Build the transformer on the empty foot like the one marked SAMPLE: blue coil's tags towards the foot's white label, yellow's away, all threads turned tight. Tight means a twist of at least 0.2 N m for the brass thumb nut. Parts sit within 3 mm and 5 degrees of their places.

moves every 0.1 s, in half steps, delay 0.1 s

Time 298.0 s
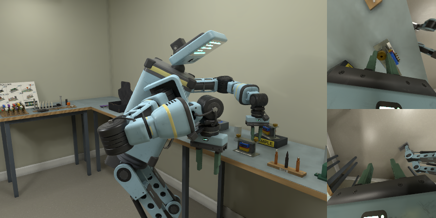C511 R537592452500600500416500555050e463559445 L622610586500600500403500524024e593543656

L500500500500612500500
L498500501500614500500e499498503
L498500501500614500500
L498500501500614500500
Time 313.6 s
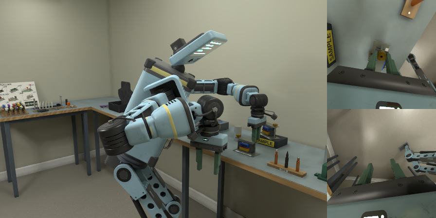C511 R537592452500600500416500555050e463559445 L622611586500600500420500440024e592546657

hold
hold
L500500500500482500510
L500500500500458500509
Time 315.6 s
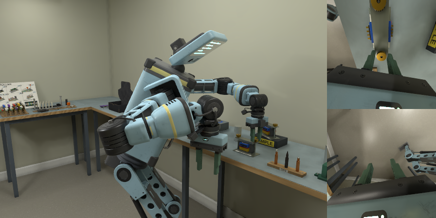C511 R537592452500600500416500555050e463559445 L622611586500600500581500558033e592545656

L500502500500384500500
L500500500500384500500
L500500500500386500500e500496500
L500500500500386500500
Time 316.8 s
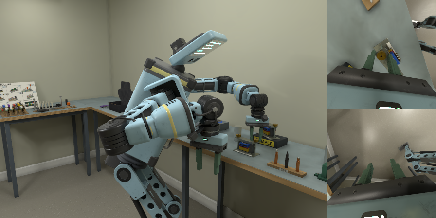C511 R537592452500600500416500555050e463559445 L622611586500600500400500499033e593544656

hold
L500500500500500500500
L500500500500504500467
L500500500500528500500
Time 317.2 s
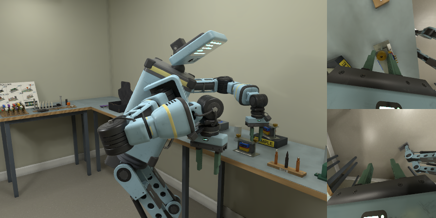C511 R537592452500600500416500555050e463559445 L622611586500600500400500495033e593543656

L500500500500556500500e500498500
L500500500498584501500
L500500500500604500500
L500500500500612500500e500500500
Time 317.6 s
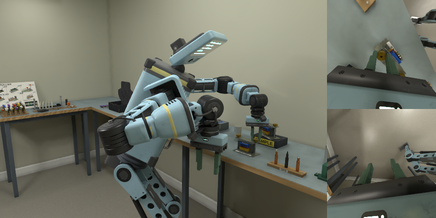C511 R537592452500600500416500555050e463559445 L622611586500600500409500542024e593544656

L500500500500614500500
L498500501500614500500
L498500501501614502500e500500500
L498500501501614502500
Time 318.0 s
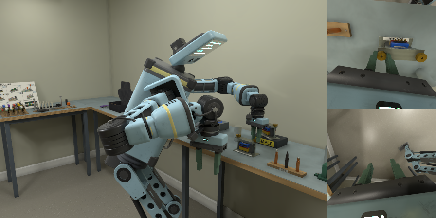C511 R537592452500600500416500555050e463559445 L622611586501600500461500592024e593545657

L498500501500614500500
L498500501500616500500e500500500
L498500501501616502500
L498500501501614502500
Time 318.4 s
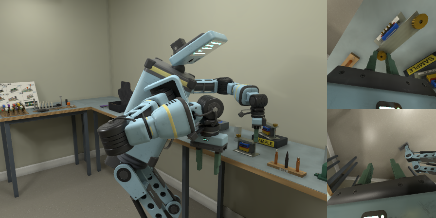C511 R537592452500600500416500555050e463559445 L622611586500600500554500584024e593545657

L498500501500614500500e500498500
L499500503500614500500
L499500503500614500500
L499500503500614500500e500500500
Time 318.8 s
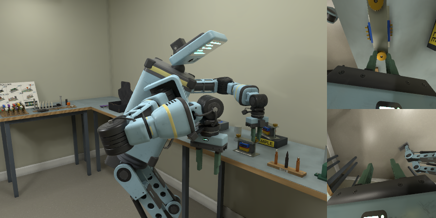C511 R537592452500600500416500555050e463559445 L622611586500600500599500514024e592545657

L499500503500614500500
L499500503500614500500
L501500502500614500500e502500499
L501500502500614500500
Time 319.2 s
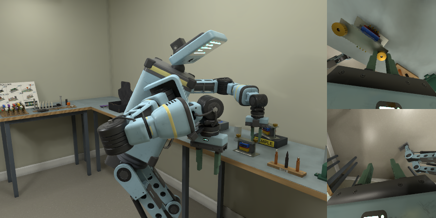C511 R537592452500600500416500555050e463559445 L622611586500600499582500443024e592546657

L501500502500614500500
L501500502500614500500e499498498
L501500502500612500500
L501500502500612500500
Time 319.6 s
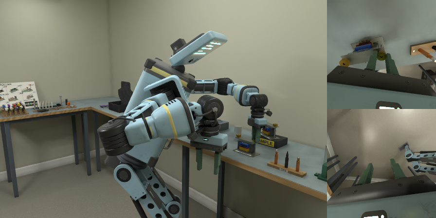C511 R537592452500600500416500555050e463559445 L622611586500600500511500401024e592546657

L501500502500614500500e502500499
L500500500500616500500
L500500500500606500500
L500500500500566500500
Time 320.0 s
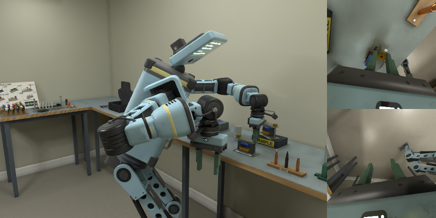C511 R537592452500600500416500555050e463559445 L622611586500600500433500426024e593546657

L500500500500524500500
hold
hold
L500500500500480500510e500492500
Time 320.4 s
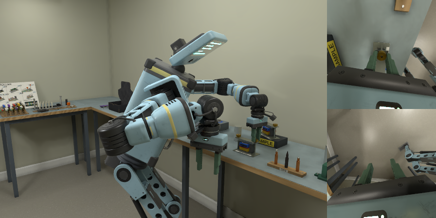C511 R537592452500600500416500555050e463559445 L622611586500600500414500449024e593547657

L500500500500458500509
L500500500500430500500
L500498500500404500500e500498500
L500500500500392500500
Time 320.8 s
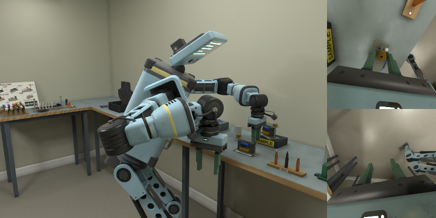C511 R537592452500600500416500555050e463559445 L622611586500600500441500420033e593546657

L500500500500390500500
L500500500502392499500e498496501
L500500500502392499500
L500500500500390500500
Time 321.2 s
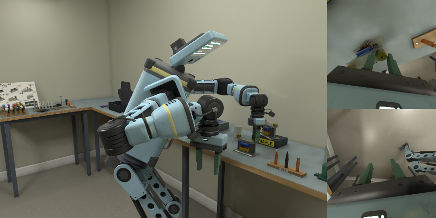C511 R537592452500600500416500555050e463559445 L622611586500600500508500400033e592546657

L500502500500390500500e500498500
L500500500500392500500
L500500500500392500500
L500500500500390500500e499496503
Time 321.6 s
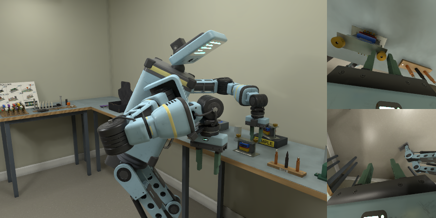C511 R537592452500600500416500555050e463559445 L622611586500600500584500446033e592546657

L500500500500390500500
L500500500500392500500
L500500500500392500500e501496497
L500498500500390500500
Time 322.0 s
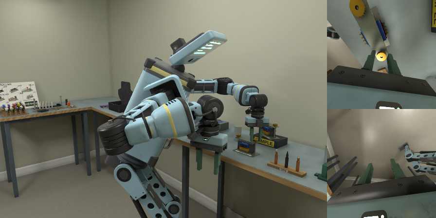C511 R537592452500600500416500555050e463559445 L622611586500600500597500524033e592545657

L500498500500390500500
L500502500500390500500e501498497
L500500500500390500500
L500500500500392500500
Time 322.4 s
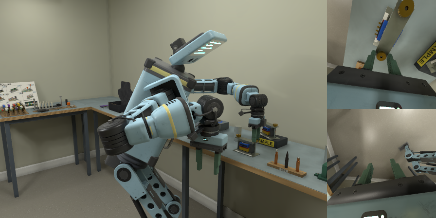C511 R537592452500600500416500555050e463559445 L622611586500600500557500582033e592545657

L500500500500392500500e500496500
L500500500500390500500
L500498500500390500500
L500500500500392500500e500496500
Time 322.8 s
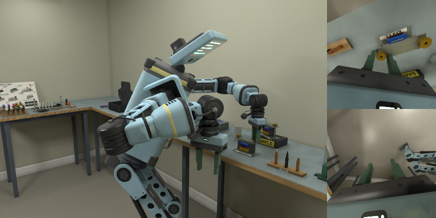C511 R537592452500600500416500555050e463559445 L622611586500600500469500595033e592545657

L500500500500398500500
L500500500500436500500
hold
L500500500500496500500
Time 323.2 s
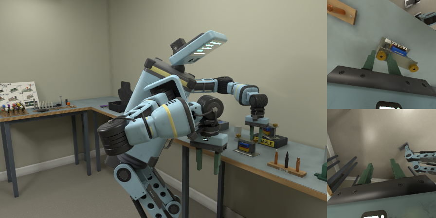C511 R537592452500600500416500555050e463559445 L622611586500600500421500562033e593544656

hold
hold
L500500500500524500467
L500500500500550500500
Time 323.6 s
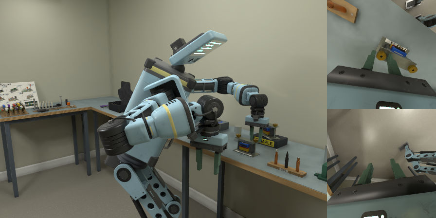C511 R537592452500600500416500555050e463559445 L622611586500600500421500561033e593544656

L500500500500576500500e500498500
L500502500500596500500
L500502500500606500500
L498502501500608500500e500500500
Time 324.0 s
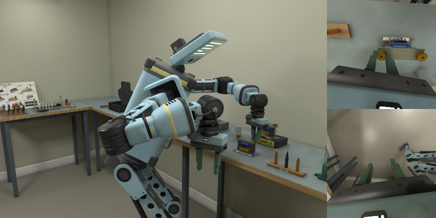C511 R537592452500600500416500555050e463559445 L622611586500600500463500593025e593544656

L498502501501610502500
L498502501501610502500
L498502501500608500500e500500500
L498502501500608500500
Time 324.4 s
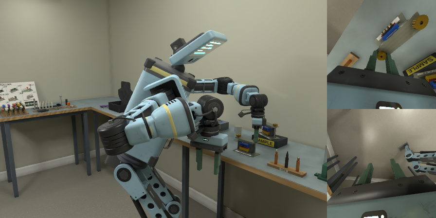C511 R537592452500600500416500555050e463559445 L622611586500600500542500591025e592545657

L498502501501610502500
L499502503501610502500e500500500
L499502503500608500500
L499502503500608500500
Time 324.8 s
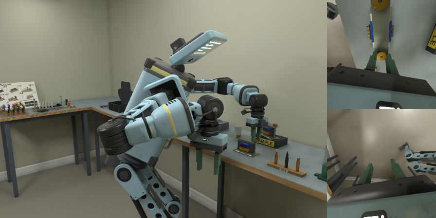C511 R537592452500600500416500555050e463559445 L622611586500600500598500522025e592545657

L499502503501608502500e500500500
L501502502500608500500
L501502502500610500500
L501502502500610500500e500500500
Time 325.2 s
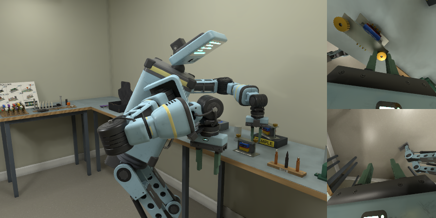C511 R537592452500600500416500555050e463559445 L622611586500600500583500444025e592546657

L501502502500608500500
L501502502500608500500
L501502502500610500500e500500500
L501502502500606500500
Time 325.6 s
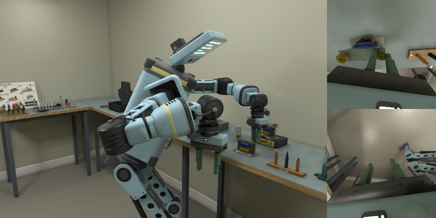C511 R537592452500600500416500555050e463559445 L622611586500600500517500401025e592546657

L500500500500458500500
hold
hold
hold
